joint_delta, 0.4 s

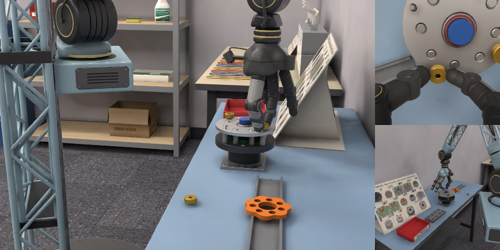R joints 59 26 14 120 -11 35 -81, 435 -408 122, 0 0 -100, 72 69 0, 19, tips 0 -21 175, 30 108 169, 0 21 178, -30 108 169. Torso joints 484. Camera 21 -1410 426, 22 93 -28, 97 -23 0

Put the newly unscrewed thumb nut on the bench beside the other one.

R587507605498423518159485t500509497i500489506m500486495r500489506
